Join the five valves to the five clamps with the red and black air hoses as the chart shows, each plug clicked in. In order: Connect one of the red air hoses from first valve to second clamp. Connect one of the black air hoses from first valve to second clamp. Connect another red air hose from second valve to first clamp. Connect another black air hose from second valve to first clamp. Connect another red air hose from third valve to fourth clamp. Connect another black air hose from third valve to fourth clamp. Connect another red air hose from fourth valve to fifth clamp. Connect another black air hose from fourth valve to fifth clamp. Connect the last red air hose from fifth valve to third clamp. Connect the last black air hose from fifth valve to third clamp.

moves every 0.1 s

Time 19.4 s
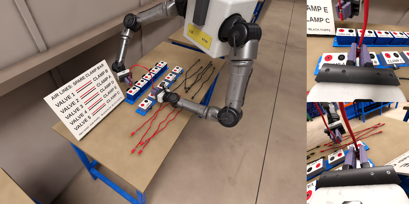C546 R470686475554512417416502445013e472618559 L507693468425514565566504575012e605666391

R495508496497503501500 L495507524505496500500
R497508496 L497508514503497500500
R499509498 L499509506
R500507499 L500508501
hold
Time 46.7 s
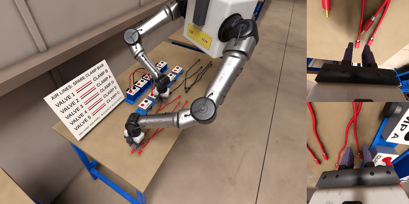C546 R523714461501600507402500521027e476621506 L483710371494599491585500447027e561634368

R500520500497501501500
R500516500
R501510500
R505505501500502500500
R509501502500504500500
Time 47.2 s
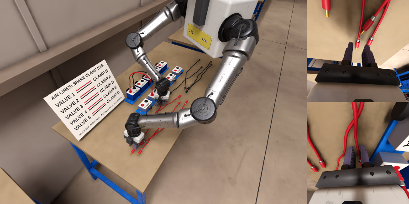C546 R524720461501600505403500523017e479628509 L483710371494599491585500447027e561634368

R512500504500507500500
R512500506500508500500
R510500507500508500500
R507499506500507500500
R503494504501505499500
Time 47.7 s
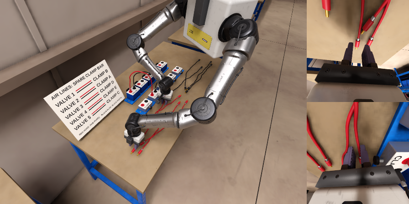C546 R529720464502600505407500536017e480631512 L483710372494599491585500447027e561634368

R501489503502502499500
R501484508503501499500
R503483515503501499500
R502489513503501499500
R501496505
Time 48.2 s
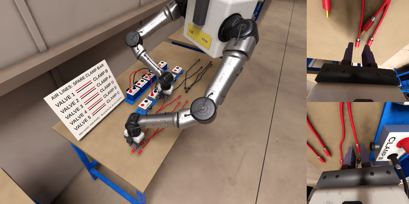C546 R530713469504599510408500538017e477628514 L482710372494599491585500447027e561634368

hold
hold
hold
R501501503500500500510 L499507499500499500500
R503503504 L499514497500497500500
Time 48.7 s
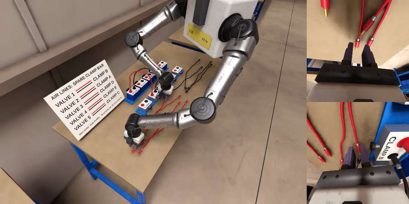C546 R531713469504599510408500538017e477628514 L482712371495599491585500448027e560634368

R502511504500501500500 L499519498
R501517501 L500519500
R501516500 L500516500
R500511500 L500511500
R499508500 L500507499
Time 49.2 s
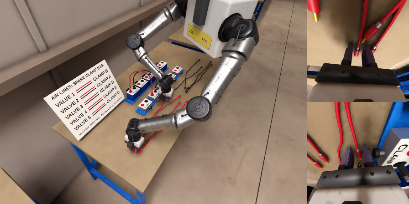C546 R531720470504599510408500539027e479632515 L482720371495599491586500449027e558638374

R500505500 L500505500
hold
hold
R500502500500500500474 L500502500500500500474
hold
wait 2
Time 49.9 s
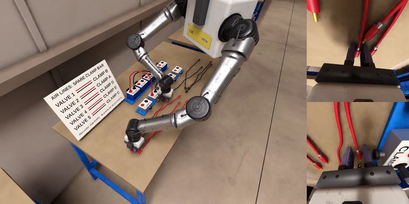C546 R531720470504599509408500539022e479632515 L482720371495600492586500449014e558638374

hold
hold
R500501501
R500496501 L501496500
R501488501500500500500 L501489500
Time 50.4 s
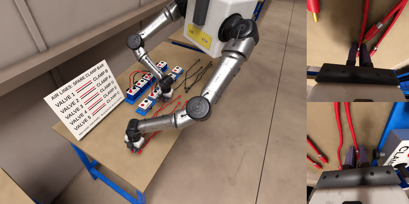C546 R531720470504599510408500539012e479632515 L482720371495599491586500449012e558638374

R505478499497497499500 L503484500503499498500
R508472498494494499500 L506484500507497496500e504491489
R510466500491491498500 L513483501510496494500
R511462503490490498500 L519481502513497492500
R509462507489491499500 L526481503515497490500
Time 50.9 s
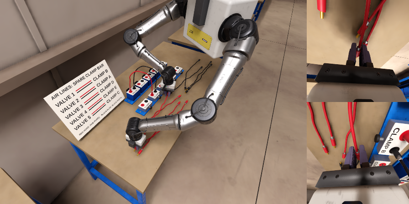C546 R535704470506600498404506527012e474625517 L487711371503600505588500453012e562634367

R506466510488492499500 L530483504516497489500
R503472512487493498500 L534486506516497489500
R500478513487495498500 L535489507517498489500
R500485513486496498500 L537493508517498488500
R500491512485497497500 L537495509517497488500
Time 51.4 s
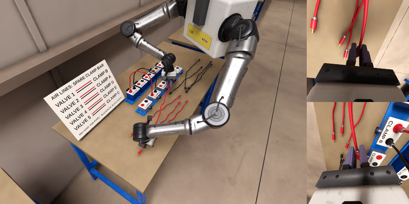C546 R536690476509596475402513514012e469618532 L505704374521592534590495456012e572634361

R500496511484498496500 L535497512517496489500
R500500510483498496500 L532498513517496490500e516504496
R501502509482498496500 L526499514516495491500
R501504506481498495500 L518499516515493493500
R502503504481497494500 L508498519514492496500
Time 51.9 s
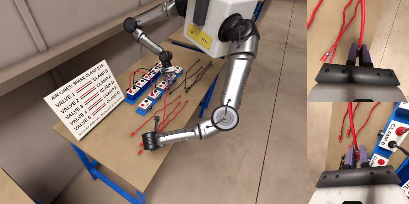C546 R537690481518583447403524504012e473621557 L520702381531573561593492463012e581637360

R502502503481496494500 L499496520513491498500
R501500502482495494500 L491494521512491500500
R501500502482493494500 L485493523511490501500
R501499504483491495500 L481493526511489502500
R501499507484490495500 L479492527511488502500
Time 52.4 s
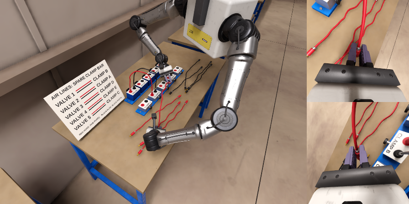C546 R538690482533559427407532484012e481624575 L515699393518558580598499479012e582642364

R499498509485489495500 L477492529511487503500
R498498512485488495500 L477492530511487503500
R495497514485487495500 L478492532510487503500
R493495516485487496500 L480493533509487503500
R489493516485488497500 L482493534509487502500e505512512
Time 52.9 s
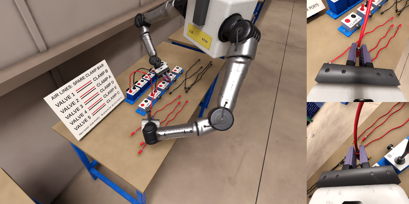C546 R536688489554534423417531455012e489625587 L503695410495542591600505502012e582649371

R485492516484489497500 L484493535510487502500
R479491515483490497500e504498506 L486492535509487502500
R475491515482491498500e501498503 L488492536509486502500
R468491514482492499500e499499500 L489492536508486502500
R463491512482493500500e497501496 L492492536508486502500
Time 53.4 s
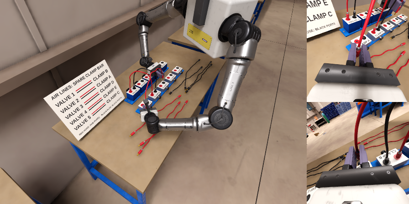C546 R524684497569509428427516433012e491624590 L496691429472526592596506528012e587656379

R455491511482493502500e494501492 L494491536508486502500
R450493510483493503500e491503487 L495490536507485502500
R447496506486493504500e488504481 L495491533507484503500
R446498501490493505500e486504476 L496494528507483503500
R451503495497493505500e484504471 L495501520505482502500
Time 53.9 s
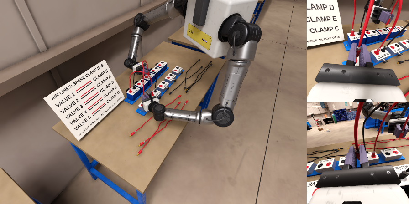C546 R497681502577495437436492423012e486625583 L493687447446513583584505554012e596665390

R459509489504494505500e484503470 L494507512504482500500
R471512485508494505500e485503470 L494513505503484499500
R482514485510494504500 L496517500502486498500
R491513488510496503500 L497517498501488498500
R497510491507497502500 L498513498500491498500
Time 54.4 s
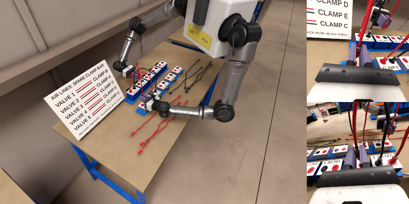C546 R483687496583508445445498416012e480627569 L490693449425510565566500575012e602670402

R499509496504498501500 L498511499
R500509498 L499509500500499500500
R501506499 L500505500
R501503500 L501503500
hold
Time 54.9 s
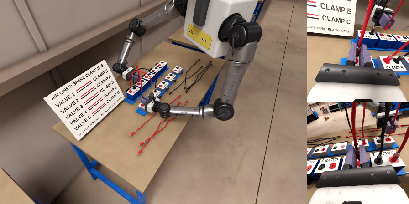C546 R483690495584510447447500415012e479628566 L490697449423511562563500578012e603671405

L499500500
hold
hold
hold
R499505501 L499505500501500501500
R499509501499500499500 L499510500501500502500
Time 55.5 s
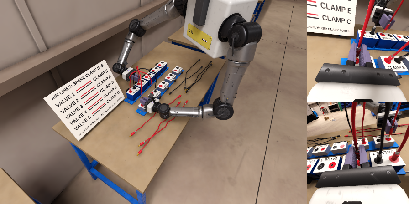C546 R483692495584510447447500415012e480629565 L489699449423509563563500578012e603671406

R500508501 L499510501
R501505499 L500506500
R500503499 L500504500
R500503500 L500503500
R500503501 L500503500
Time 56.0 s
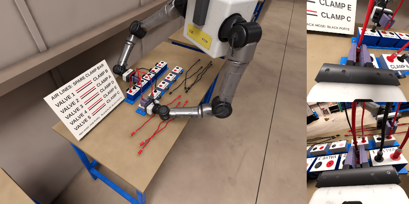C546 R483694495584509447447500415012e480631563 L489701449423509563563500578012e602672410

R500503501 L500503500
R500503500 L500503500
R500505500 L500504500
L500505500
hold
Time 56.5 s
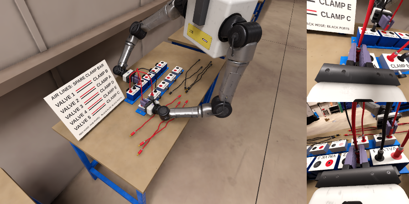C546 R483695495584508447447500415012e481632562 L490702449423508563563500578012e602672411

hold
hold
hold
R500503500 L500504500
R500506501 L501507500
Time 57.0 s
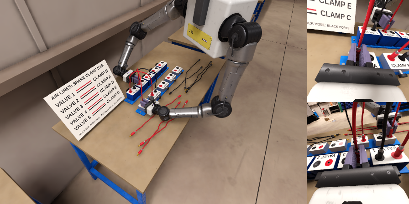C546 R483696495584508447447500415012e481632562 L490703449423508563563500578012e602672411

R500507501501500501500 L501509500
R501509501 L501509499499499499500
R501510501 L501510499
R501510501 L502510499
R501507502502500502500 L502508499
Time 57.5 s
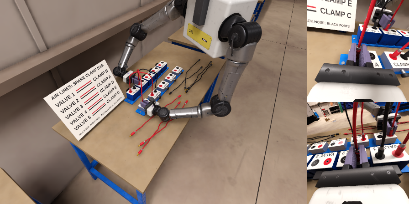C546 R483697495585508447447500415012e481634560 L490705449422508562563500578012e602673413

hold
hold
R500503501501501501500 L501503500499500499500
R500500500500501500500 L500500500500500499500
R499499500 L500499500
hold
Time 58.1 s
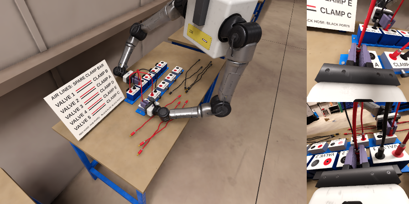C546 R483697495584508447447500415012e481634561 L490705449422508562562500578012e602673413

hold
R499499500500500500514 L500499500500501500514
hold
hold
hold
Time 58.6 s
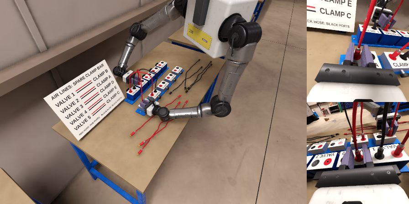C546 R483697495584509447447500415026e481633561 L489705449423508563563500578026e602673412

hold
R501501500
R497500502 L503500498
R491498506 L508498493
R489497507500502501500 L511497492498500500500
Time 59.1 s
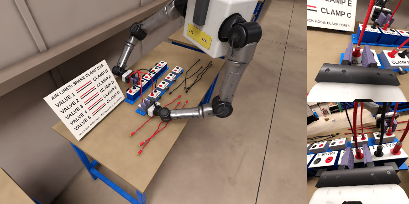C546 R480697497584509447446500416026e481633561 L492704447423509563563500578026e603672411

R493498505499506502500e500493511 L510497496495501501500
R497497505498510503500 L511498501492503501500
R497495506498514504500 L513497503489504501500
R498493506498516505500 L516496503487505501500
R499491505499518505500 L520496504487506502500e509490471
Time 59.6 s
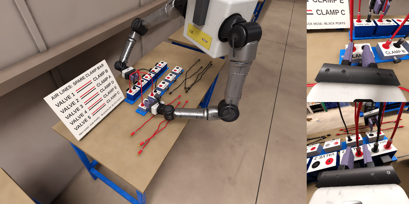C546 R479694499569512429429493430026e483629572 L499702448427519565568515572026e609670402

R502490504499518505500 L523495507487506502500e510489471
R505489504500519505500 L526494510487507503500e511489474
R511488503502519504500 L529494513488508504500e511489477
R518489502504519503500 L532494516489508504500
R528492501505517503500 L533494520491509503500
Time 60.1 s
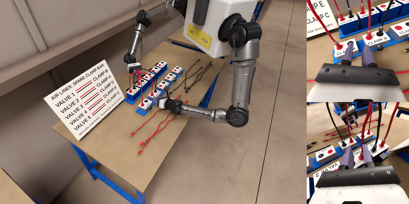C546 R484688500540520410410489458026e491622592 L514699455434530569575534557026e614664389

R538496501508516502500 L532495522492509502500
R546499503511514500500 L529497523492509501500
R551502505512511498500 L527499523492509500500
R553504507513509498500 L523500523492508499500
R554505509514507497500 L520500521492506498500
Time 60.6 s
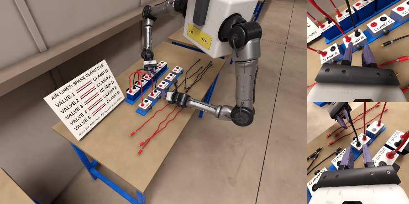C546 R510688503520539410403497476026e502617605 L528698467445540573582542539026e622664390

R555506512515505496500 L518502520491505498500
R554507514516503496500 L516503520491504497500
R553507517516502496500 L514503519491502496500
R552507520516502495500 L513503518491501495500
R552508523516502494500 L513504517490500495500
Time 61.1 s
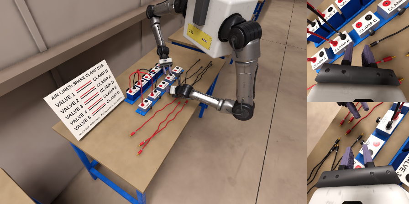C546 R539692512520562424402511483026e509616610 L536700477452556567587541527026e628667402

R552508524516502495500 L512504516489499494500
R551508526515503495500 L512504516489498494500
R550508528515504495500 L513503517489497493500
R548509530516505495500 L515503518488497492500
R547508532515507495500 L515502519488498492500e507502533
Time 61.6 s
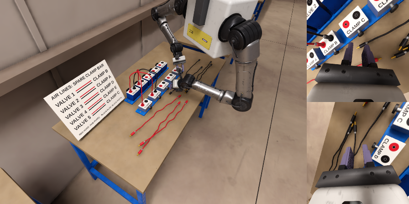C546 R565696526521579443403523496026e519619614 L544702486458574552591535523026e634670420

R545508534515508496500 L516502520488499492500e505501531
R544508536515509497500 L518501521488499492500e505500532
R542506538515510497500 L519500522488499492500
R539504541514511498500 L519500521489500492500
R536503544514511498500 L519501520489502492500
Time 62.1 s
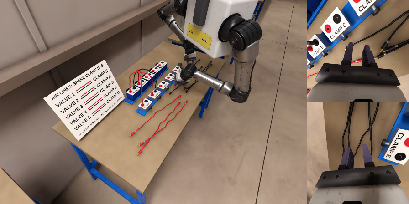C546 R588699547517591462405526520026e532619619 L553702497469589534595526517026e637669437

R535502545515511498500 L520502520489503492500
R534502546515510499500 L520502519489503492500e499497524
R533501547514510499500 L520502518489503492500e497497522
R531501548513510499500 L518503516489503492500e496497521
R530502550514510499500 L517504515489503492500e496496521
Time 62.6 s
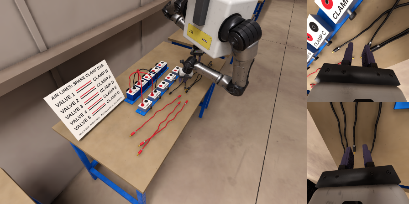C546 R605700572513598484412519544026e541615623 L564704506485598516599514507026e637668450

R528505550514509500500 L516506513488504492500e495497519
R525508549513509500500 L516508511488505493500
R520512546512509501500 L513509508488505493500
R512516540511509503500 L511510505489504494500
R506516531509507504500 L507509502490503496500
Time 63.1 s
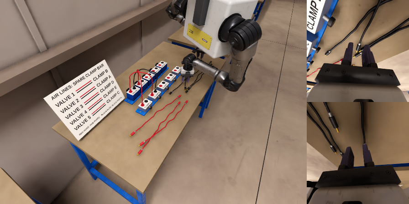C546 R615706596509600503421505561026e549615624 L571708511497600495600503498026e634666458

R502514521506505503500 L505507500493502497500
R499510512504503502500 L503504500496501498500
R498505506 L501502499498501499500
R499502502 L501501499
hold
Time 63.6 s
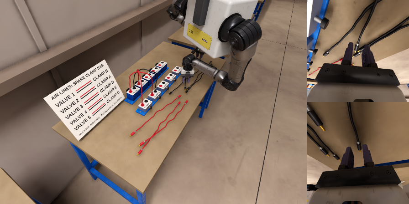C546 R615710601507599508423501564026e551616623 L572710510499599490600500496026e632666460

hold
hold
L500507496502503500494
L501515493503505499500
L501520493503504499500e498505486
L500520498503501500500
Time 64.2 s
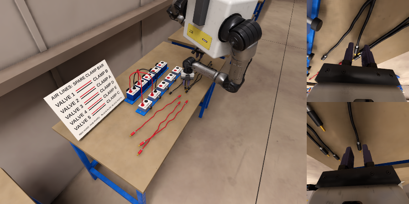C546 R615710601507599508423501564026e551616623 L572715508500600493600499491021e632667456

L500516501
L500510501501501500500
L498507499500504500500
L493502498500507500500
L489500498500509500500
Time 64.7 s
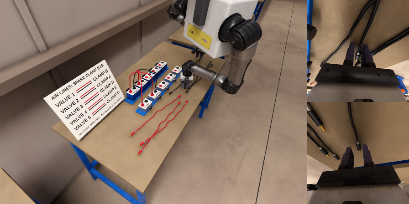C546 R615710601507599508423501564026e551616623 L571720508499600494599500486020e630668455

L489499498500509500500
L494494498
L499488498498502500500
L502483495497501501500
L502483492496500501500e502500495
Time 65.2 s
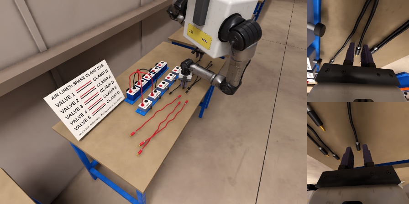C546 R615710601507599508423501564026e551616623 L568716507498600492597500477020e628669454

L502489493
L500496497
hold
hold
R503507502500502501500 L499501499500501500506
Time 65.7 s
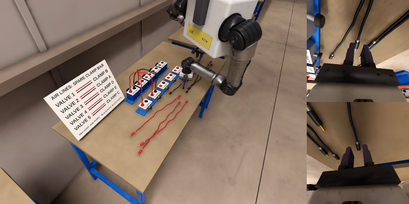C546 R615710601507599508423501564026e551616623 L569713505498599490597500477020e628669453

R505513504 L498503498500503500500
R504518503500501500500 L499510498
R500520501 L500517499
R499517500 L500516499
R500511500 L500512499
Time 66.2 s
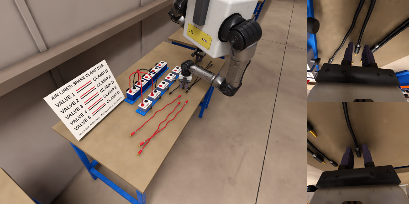C546 R616719602507600507424500565026e554621621 L568718504498599490597500475026e627670452

R500507500 L500507500
R500505500 L500504501
hold
hold
R500502500501501500474 L500501500500500500474
hold
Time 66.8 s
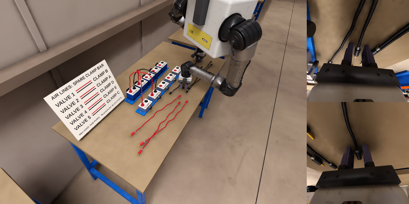C546 R617720602506599508424500566026e555622621 L568720504498599490597500475026e627670451

hold
hold
hold
hold
R499501501 L501500500
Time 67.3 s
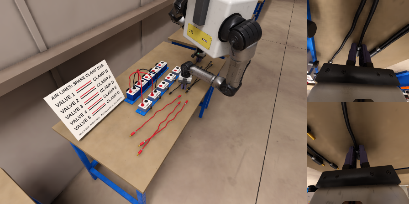C546 R617720602507599508425500566012e555622621 L568720504497599490597500475013e627670451

R499496501e495500500 L501495500
R498489500500499500500 L500488500500500500500
R494482496496497499500 L496484498504499500500
R490478492493496497500 L493484496509498500500e502501492
R484473487490494497500 L490483491512497500500e503502487
